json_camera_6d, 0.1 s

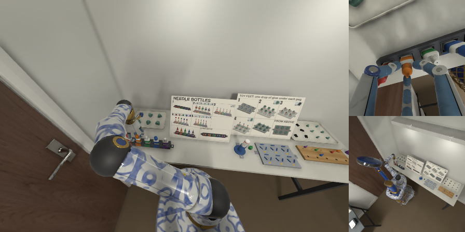R -244 130 753, 1 69 72, 57 59 -57, 30, tips 0 -23 146, 20 11 146, -19 12 147. Base. Camera 1508, 0 -69 -73
{"arm": {"position": [-0.244, 0.130, 0.753], "rotation": [0.824, -0.413, 0.387, 0.566, 0.595, -0.571], "gripper": 0.030, "thumb": [0.000, -0.023, 0.146], "index": [0.020, 0.011, 0.146], "middle": [-0.019, 0.012, 0.147]}, "base": [0.000, 0.000, 0.000]}

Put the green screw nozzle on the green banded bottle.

{"arm": {"position": [-0.244, 0.123, 0.745], "rotation": [0.825, -0.412, 0.387, 0.566, 0.595, -0.571], "gripper": 0.033, "thumb": [0.000, -0.026, 0.146], "index": [0.022, 0.012, 0.146], "middle": [-0.022, 0.013, 0.147]}, "base": [0.000, 0.000, 0.000]}
